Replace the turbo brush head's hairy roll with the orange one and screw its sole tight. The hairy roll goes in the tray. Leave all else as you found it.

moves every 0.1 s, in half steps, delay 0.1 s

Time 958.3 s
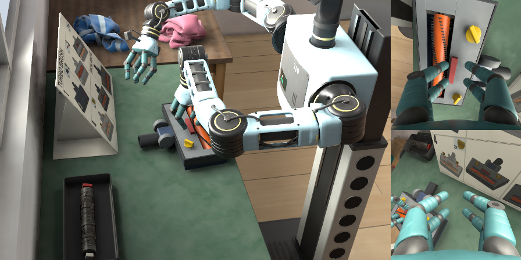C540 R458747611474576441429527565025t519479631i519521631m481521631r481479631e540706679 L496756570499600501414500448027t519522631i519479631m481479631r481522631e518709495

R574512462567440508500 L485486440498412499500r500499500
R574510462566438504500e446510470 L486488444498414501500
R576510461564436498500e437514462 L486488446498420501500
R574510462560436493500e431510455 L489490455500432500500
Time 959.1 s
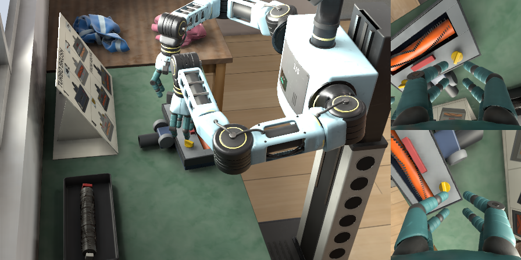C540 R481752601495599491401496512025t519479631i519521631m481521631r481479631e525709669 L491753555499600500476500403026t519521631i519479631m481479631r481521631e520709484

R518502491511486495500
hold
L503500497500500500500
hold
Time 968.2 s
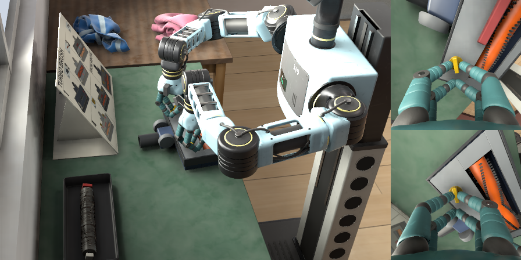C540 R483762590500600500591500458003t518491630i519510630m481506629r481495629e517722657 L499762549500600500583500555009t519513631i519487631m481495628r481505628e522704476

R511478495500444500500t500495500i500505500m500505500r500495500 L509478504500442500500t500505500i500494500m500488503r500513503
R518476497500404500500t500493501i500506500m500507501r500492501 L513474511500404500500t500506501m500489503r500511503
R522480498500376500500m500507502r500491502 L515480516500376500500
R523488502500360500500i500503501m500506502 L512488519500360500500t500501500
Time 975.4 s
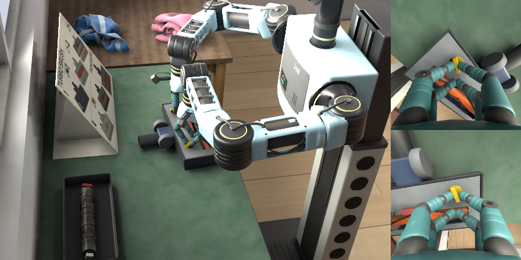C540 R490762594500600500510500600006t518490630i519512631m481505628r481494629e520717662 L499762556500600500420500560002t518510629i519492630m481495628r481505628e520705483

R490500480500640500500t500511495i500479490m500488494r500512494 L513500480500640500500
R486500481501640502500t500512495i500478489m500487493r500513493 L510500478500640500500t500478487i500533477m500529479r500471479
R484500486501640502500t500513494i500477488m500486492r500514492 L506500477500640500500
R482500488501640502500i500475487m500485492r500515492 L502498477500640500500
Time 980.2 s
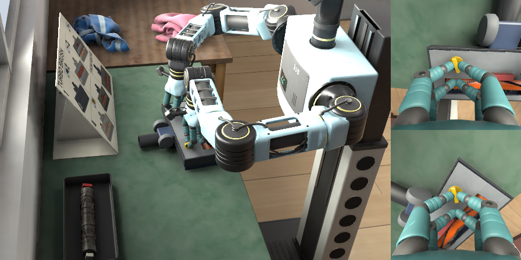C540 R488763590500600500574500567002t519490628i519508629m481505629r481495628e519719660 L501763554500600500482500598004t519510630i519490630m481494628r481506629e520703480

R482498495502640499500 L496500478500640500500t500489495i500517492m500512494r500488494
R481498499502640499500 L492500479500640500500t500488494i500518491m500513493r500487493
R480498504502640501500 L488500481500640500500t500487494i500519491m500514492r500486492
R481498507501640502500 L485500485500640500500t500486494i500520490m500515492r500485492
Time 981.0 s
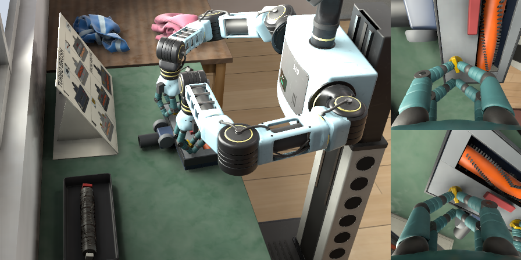C540 R482763591500600499564500423002t519490628i519508629m481505629r481495628e518723657 L497763548500600500599500514003t519509630i519490630m481495628r481505628e522702476

R501496504500526500500t500499500i500501500m500501500r500499500 L499498496500526500500t500501500i500499500m500499500r500501500
R505486496500480500500t500497500i500503500m500503500r500497500e494484502 L505490496500482500500t500503500i500497500m500497500r500503500
R508478491500444500500t500496500i500503500m500504500r500496500e488470501 L512480499500442500500t500505500i500495500m500495500r500505500
R513474486500404500500 L517476501501404502500t500507500i500494500m500493501r500508501
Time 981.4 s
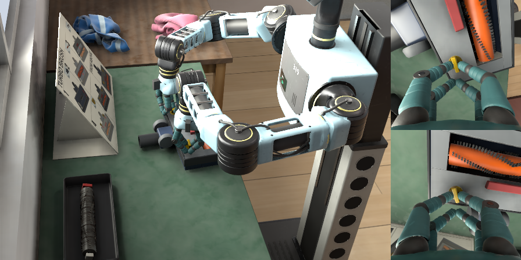C540 R481762592500600499548500412007t519488629i519512630m481507629r481493629e518722657 L496762548501600500600499495008t519512630i519488631m481492629r481508629e522701476

R516478485500376500500t500499500i500503500m500506500r500494500 L522480504498376501500m500492502r500508502
R521486486500360500500t500498501i500504500m500507501r500493501 L521486509500360500500m500493502r500507502e499488502
R524494489500354500500t500497502i500504501m500507502r500493502 L520492513500354500500e495490510
R526498495500352500500 L518496518500352500500t500500501m500497501e495496512
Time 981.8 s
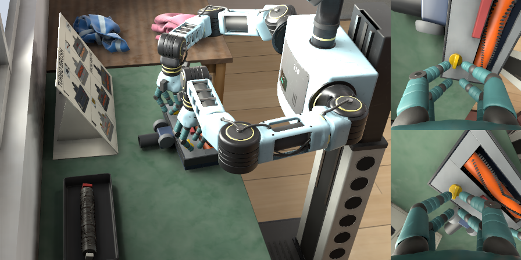C540 R484758590500600500593500464013t519485629i519515630m481513629r481487629e516719657 L499759549500600500579500561019t519518630i519482631m481484630r481516631e521699476

R525498501500350500500i500502501m500503501r500497501 L514500519500350500500r500502500
R524498505500350500500t499499501r500498501 L509500523500350500500
R522498510500352500500m500502500 L504500522500350500500
R521504515499352498500t500499500i500501500 L498502523500352500500
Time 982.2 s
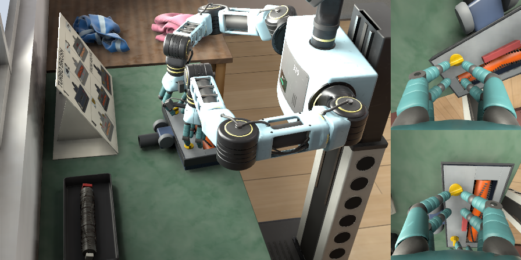C540 R487758590500600500587500549018t519483631i519517631m481517631r481483631e517717659 L501759553500600500504500600020t519518631i519482631m481483631r481518631e520699479

R516508518499352498500 L493508521500352500500
R512514519499352498500 L488514518500352500500
R508520521500354500500t500504500i500496500m500496500r500506499 L485520515500354500500t500494500i500505500m500505500r500496500
R504518520498370501500r500506499e515486516 L486518510500370500500
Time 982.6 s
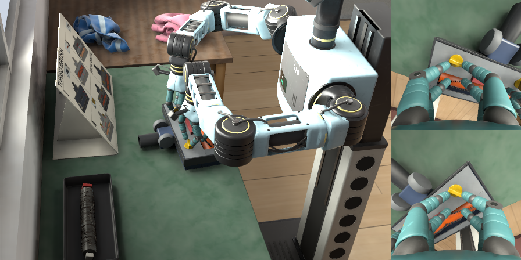C540 R490760593501600500519500598019t519482631i519518631m481518631r481482631e520716663 L499760556500600500426500568019t519518631i519482631m481483631r481518631e519701483

R501512516498394501500i500496500m500496500r500505500 L487514506500394500500t500494500m500505500r500496500
R501504510500432500500t500504500i500496500m500496500r500504500 L492506502501432502500t500496500i500505500m500505500r500496500
R501502504500466500500t500504500i500496500m500496500r500503500 Lt500500499i500504500r500496500
Rt500504500i500496500m500496500 Lr500496500
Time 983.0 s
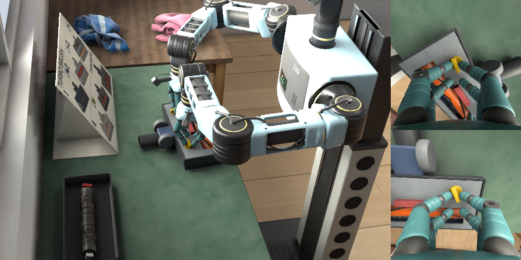C540 R490762596500600500463500593009t519487631i519513631m481513631r481488631e522714665 L497762558500600500401500517008t519512632i519487631m481488631r481513631e519702484

Rt500504498i500493497m500493497r500508497 L503502497500498500500t500493497i500507497m500508497r500493497
Lt500492497i500508496m500508496r500493496
Lt500491498i500509496m500508496r500493497
R503500495500514500500i500493497r500503499 L505500496500516500500t500492498i500510496m500506497r500494498
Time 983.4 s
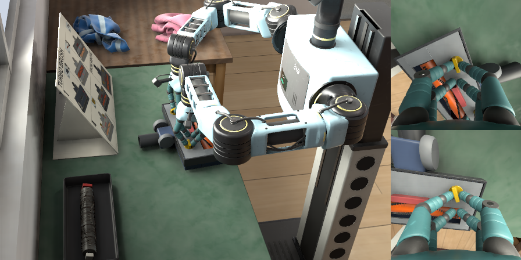C540 R490762596500600500461500592007t519489630i519512631m481508629r481494629e522714665 L497763558500600500401500514005t519511630i519490630m481494629r481508629e519702485

R504498491500540500500 L509500495500542500500t500492497i500511495m500507496r500494497
R504498486500574500500r500502499 L515500494500574500500t500491496i500513494m500509496r500492496
R503498480500606500500 L518500491500606500500t500490496i500515494r500491496
R500498477500626500500t500505499i500493498m500496499r500504499 L519500486500626500500t500489496i500516493m500511495r500490496
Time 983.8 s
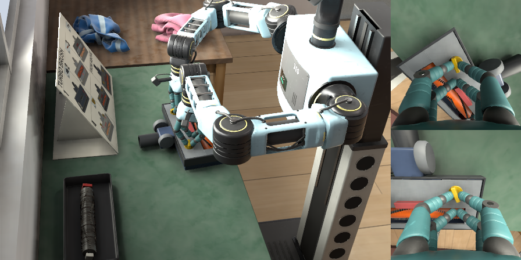C540 R490762595501600500479500598006t519489630i519511630m481508629r481494629e521715664 L498763557500600500406500533004t519510631i519489630m481495629r481507629e519701484

R497500476502636499500t500506498i500492497m500495498r500505498 L518500482500636500500t500489495i500517492m500512494r500489495
R492500479502640499500i500490496m500494497r500506497 L515500479500640500500t500488495i500518491m500513493r500488494
R488500481502640501500t500508497i500488495m500492497r500508496 L510500476499640498500t500487494i500519490m500514492r500486493
R485500485501640502500i500487495m500491497r500509496 L505500476499640498500
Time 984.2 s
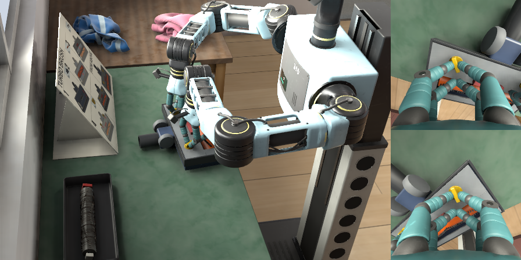C540 R489762591501600500552500585005t518489630i519511630m481507629r481495629e519717661 L500763555499600500455500589003t519510631i519490630m481495629r481507629e520701481

R482500488501640502500t500509496i500486494m500490496r500510495 L501500475500640500500t500485493i500521489m500516491r500484491
R481498493500642500500t500510496i500485493m500489495r500511494 L497500476500640500500i500522488m500517490r500483490
R480498497500642500500t501511495i500484492m500488493r500513493 L491500477500640500500t499484492i500523487m500518489r500482490
R480498502500640500500t501512495i500483492m500486493r500514493 L488500481500640500500t499483491i500524486m500519488r500481489
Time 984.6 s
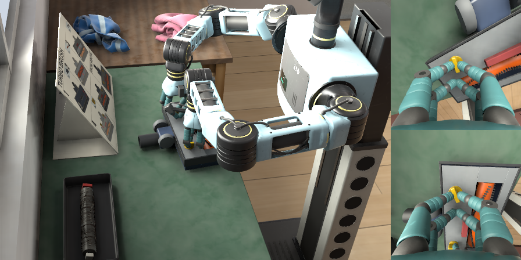C540 R486763589500600499600500510004t518490630i519510630m481507629r481495629e517720658 L501763551500600500544500590003t519509631i519490630m481496629r481506628e521700477

R481498506502640499500i500481491m500485492r500515492 L485500484500640500500t500482491i500525486m500520488
R482498511502640499500t500513494i500480490m500484492r500516491 L484500486500640500500i500526485m500521487r500479488
R485498515502640501500i500479489m500483491r500517490 L481500491500640500500t500481490i500527484m500522486r500478487
R490498515502630501500t500514493i500478488m500482490r500518489 L482500495500630500500i500528483m500523485r500477486
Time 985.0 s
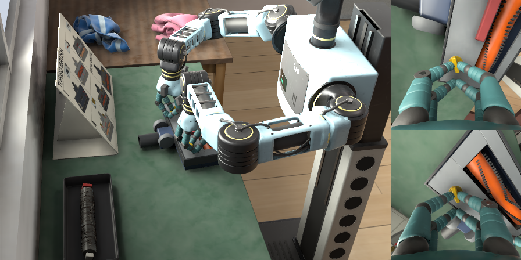C540 R482763590500600499581499442003t519490630i519510630m481506629r481495629e517722657 L498763549500600500592499539002t519509630i519490630m481496628r481506628e522700476

R494498514501614502500i500476487m500481489r500519489 L483500499501614502500t499480489i500529482m500524484r500476485
R497498511500582500500t501516492i500475486m500480489r500520488 L490500501501582502500t499479488i500530480m500525483r500476484
R500498506500548500500i499474485m500479488r500521487 L494500502500548500500t498478488i500531479m500526482r500475483
Rt501509496i500486493m500489494r500511494 L500500500t499489495i500518492m500514493r500486493
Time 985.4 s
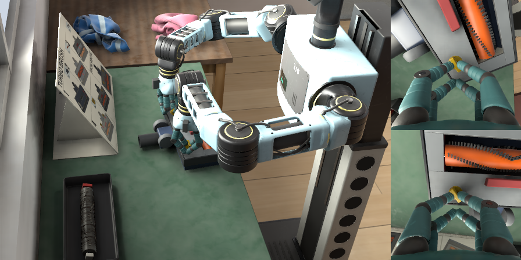C540 R481763593500600500523500403004t517490630i519510631m481506629r481496629e519723658 L495763548500600500595500469003t521509630i519490630m481496628r481506628e521700477

Rt501500500i500499500m500501500r500499500 L502500499500508500500t499500500i500501500m500499500r500500501
Rt501498500i500502500m500502500r500498500 Lt499502500i500498500m500498500r500502500
Rt501496500i500504500m500504500r500496500 Lt499504500i500496500m500496500r500504500
Rt501493500i500507500m500507501r500491501 Lt499508500i500493499m500491500r500507500
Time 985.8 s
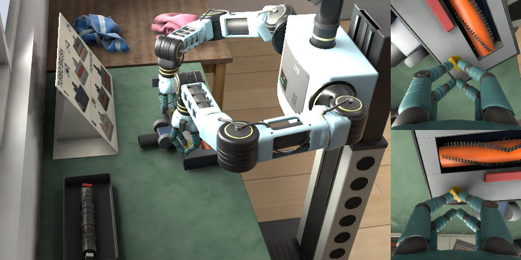C540 R481763593500600500518500402007t517488630i519512631m481508629r481494629e519723658 L494763548500600500593500464007t521511631i519488631m481494629r481507629e521700477

Rt501492500i500507499m500508501r500490501 Lt498509500i500492500m500490501r500508501
R502500499i500506500m500508502r500491502 Li500492500m500491501r500508501
Rt501498500i500502500r500494501 Lt499502500i500497500m500494501r500506501
R502488499t500490501i500511501m500515501r500486501 L502486499t500510500i500490500m500486501r500515501
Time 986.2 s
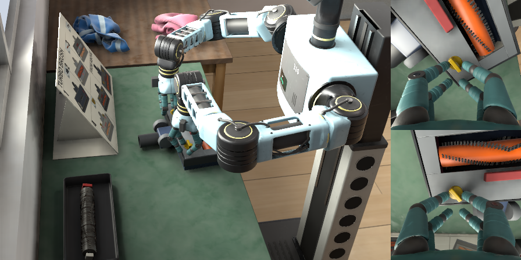C540 R481763593500600500518500402022t518480630i519519631m481515630r481485630e519723658 L495763548500600500593500464023t519520631i519480631m481485630r481515630e521700477

R502466499t500482500i500518500m500521500r500479500e490478501 L502466499t500518500i500483500m500479501r500521501
R502452499t500483500i500517500m500519500r500481500e486464502 L502452499r500519501
R501450498e486464502 L502450499i500489500
R501462498e489476499 L504464499m500494500
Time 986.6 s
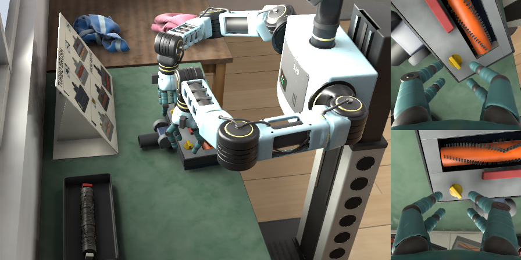C540 R481758593500600500518500402054t518464631i519535631m481534631r481466631e517719658 L494758549500600500593500464054t519536631i519465631m481466631r481534631e521697477

L501478498
R502490499
hold
hold
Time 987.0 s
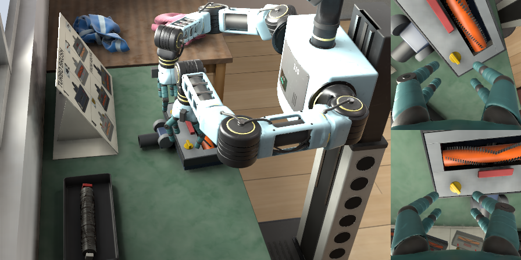C540 R481754593500600500518500402059t518462631i519538631m481537631r481462631e517717658 L494754548500600500593500464059t519538631i519463631m481462631r481538631e521696477

hold
R492492509491510505500t500494500i500506500m500506500r500494500 L492490479508498514500t500506500i500494500m500494500r500506500
R478486519479520508500t500483500i500518500m500518500r500482500 L482478457519496530500t500518500i500482500m500482500r500518500
R461476530466534512500t500475501i500526501m500526501r500474501 L465464429532492547500t500525501i500474501m500474500r500527500
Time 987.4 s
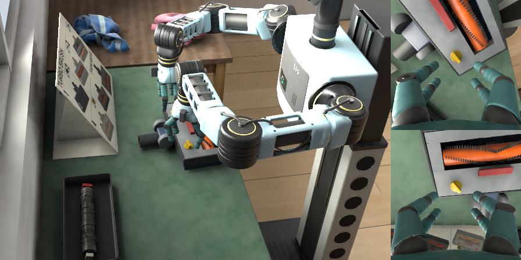C540 R480753594499600497515497401064t518459631i519540631m481540631r481460631e517717659 L493753547496600502593504464064t519541631i519460631m481460631r481540631e522696476

R451470539456546513500i500523500m500523500r500477500 L457454408542490561500i500477500m500477500r500523500
R440464546448552513500t500487499i500515499m500515499 L450448398550488567500t500513499i500485499
R438464551443554510500t500495499 L449446394551490571500t500505499r500506499
R436464552440552507500 L450450400550490567500
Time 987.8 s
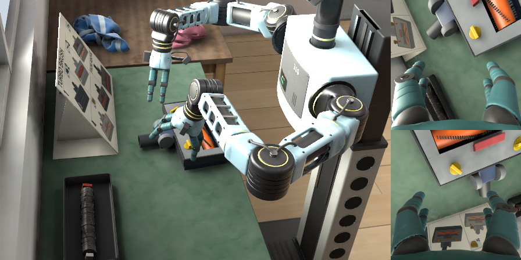C540 R469748601487594469487468406111t518435631i519565631m481565631r481435631e529714671 L484745531458586528585549478112t519565631i519435631m481435631r481565632e542698447

R436464552436550502500 L453454407546492560500i500499500
R434464552433548498500 L464466427537494548500
R434464552434546494500 L474476447526496534500
R437468549438542493500 L487486470514498521500
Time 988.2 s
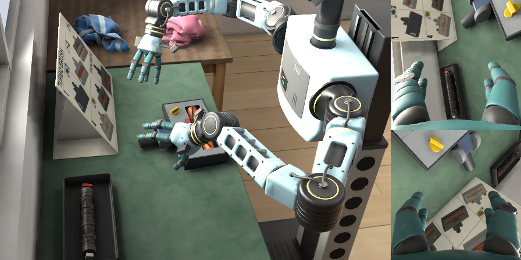C540 R458741609475577442463437432111t518434631i519566631m481566631r481434631e538711677 L477737518434561543566575496112t519566631i519434631m481434631r481566631e562702435

R446472545443536491500
R460478534455526494500
R471484523467516495500
R485490513
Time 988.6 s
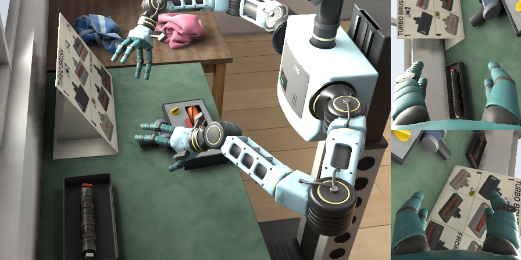C540 R450737614468561428450424458111t518434631i519566631m481566631r481434631e540710678 L475737516431557544563578498112t519566631i519434631m481434631r481566631e564703434

R495496504494504500500
R500498500498502501500
hold
hold
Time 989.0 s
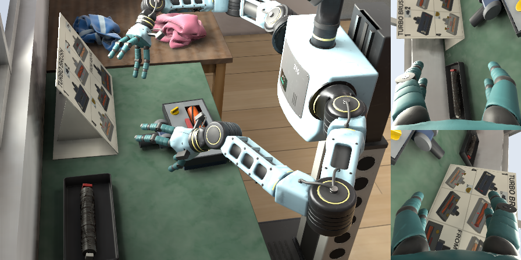C540 R448737615467558425449422463111t518434631i519566631m481566631r481434631e540711678 L476737516431557544563578498112t519566631i519434631m481434631r481566631e564703434

hold
hold
hold
hold
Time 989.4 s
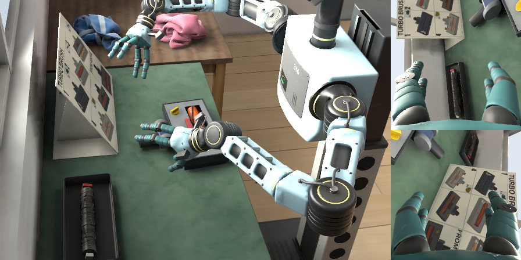C540 R448737615467558425449422463111t518434631i519566631m481566631r481434631e540711678 L475737516431557544563578498112t519566631i519434631m481434631r481566631e564703434

hold
hold
hold
hold
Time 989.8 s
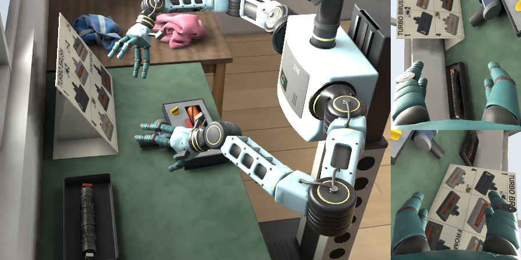C540 R448737615467558425449422463111t518434631i519566631m481566631r481434631e540711678 L475737516431557544563578498112t519566631i519434631m481434631r481566631e564703434

done
